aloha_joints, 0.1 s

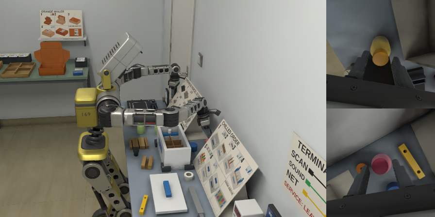R joints 91 14 -97 63 -105 76 -114, 617 -90 100, 33 -9 -94, -25 -97 0, 47. L joints 83 57 -78 56 83 -93 -31, 514 492 101, 0 0 -100, -49 -87 0, 47. Torso joints 424. Base. Camera 90 -1598 1019, 15 89 -44, 99 -15 3
[1.443, 0.997, -1.359, 0.972, 1.454, -1.618, -0.542, 0.42, 1.590, 0.242, -1.687, 1.097, -1.825, 1.330, -1.989, 0.43, 0.424, 0.000, 0.000, 0.000]

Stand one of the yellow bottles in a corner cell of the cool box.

[1.421, 0.997, -1.358, 0.973, 1.454, -1.597, -0.542, 0.42, 1.576, 0.233, -1.692, 1.074, -1.832, 1.312, -1.997, 0.43, 0.424, 0.000, 0.000, 0.000]
